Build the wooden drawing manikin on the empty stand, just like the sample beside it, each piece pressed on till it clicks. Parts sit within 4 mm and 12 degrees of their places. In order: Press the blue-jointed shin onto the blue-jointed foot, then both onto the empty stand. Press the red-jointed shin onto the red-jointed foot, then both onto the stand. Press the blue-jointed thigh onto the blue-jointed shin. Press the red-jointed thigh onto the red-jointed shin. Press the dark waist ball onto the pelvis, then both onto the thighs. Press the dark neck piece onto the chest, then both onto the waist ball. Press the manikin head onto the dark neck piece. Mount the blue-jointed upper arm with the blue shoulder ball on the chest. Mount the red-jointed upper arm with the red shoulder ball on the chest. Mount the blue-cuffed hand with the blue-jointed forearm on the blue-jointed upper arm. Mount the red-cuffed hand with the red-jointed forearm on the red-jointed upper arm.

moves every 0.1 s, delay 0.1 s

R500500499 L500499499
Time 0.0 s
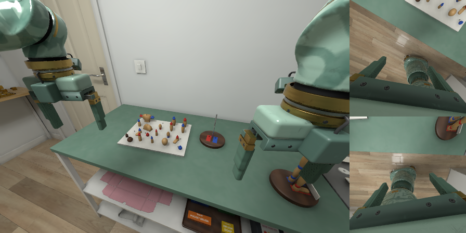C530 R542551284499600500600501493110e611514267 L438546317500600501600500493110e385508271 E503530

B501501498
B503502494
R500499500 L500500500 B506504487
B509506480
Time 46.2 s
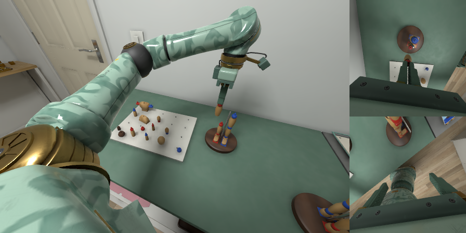C540 R569547237500600501566501425110e606510177 L542563344500600500454500411005e474526345 E548540

L504507496
L501508499
L501506499
L500503499
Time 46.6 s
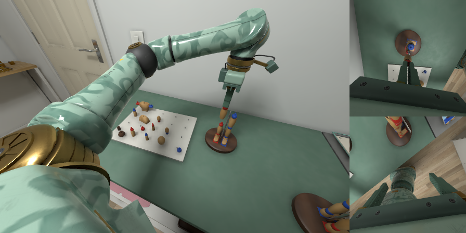C540 R569547237500600501566501425110e606510177 L546564341500600500454500411005e476527345 E548540

L500502499
hold
hold
hold
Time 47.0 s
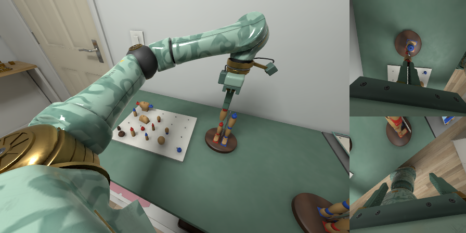C540 R569547237500600501566501425110e606510177 L546565341500600500454500411005e477528345 E548540

L501504500
L502508499
L503509499
L502507499
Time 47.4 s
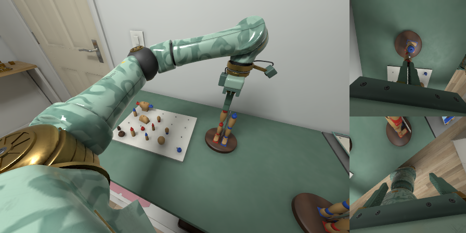C540 R569547237500600501566501425110e606510177 L547567340500600500454500411005e477529345 E548540

L500509499
L499511499
L499512500
L499514500
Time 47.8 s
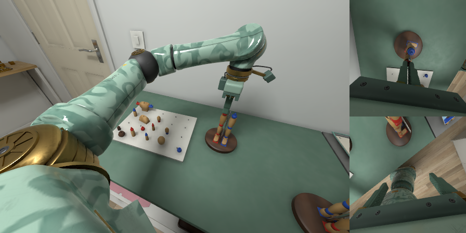C540 R569547237500600501566501425110e606510177 L547570340500600500454500411005e477531345 E548540

hold
hold
L500506501
L499499500
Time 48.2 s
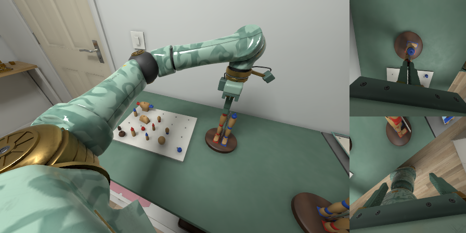C540 R570547238500600501566501425110e606510178 L548570341501600500454501411005e477532346 E548540

L499497500
hold
hold
hold
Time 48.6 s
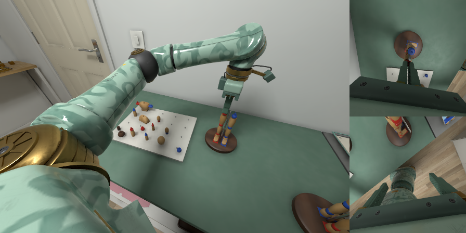C540 R569547237500600501566501425110e606510177 L547570340500600500454500411005e477531345 E548540

L500497499500500500510
L500497499500500500508
hold
L499500500
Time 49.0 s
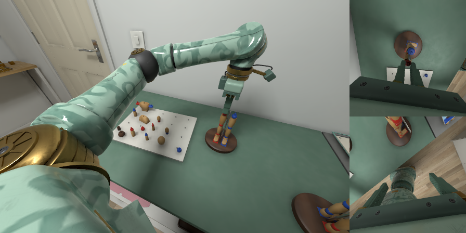C540 R569547237500600501566501425110e606510177 L547569340500600500454500411013e477531345 E548540

hold
hold
hold
R499498499 L499497499
R499492499e498492498 L499492499e499490497
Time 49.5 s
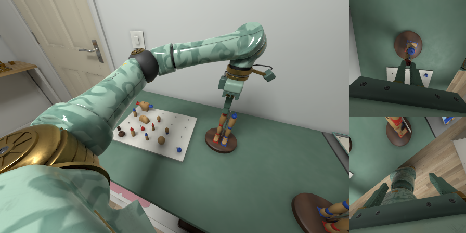C540 R569547237500600501566501425110e606510177 L547570340500600500454500411013e477531345 E548540

R498485499e495484496 L499484499e498480494
R498478498501500499500e493477494 L499476498501500499500e498472492
R498474498e492474494 L498473499e498470491
R500469499e490470494 L500469500e499467490
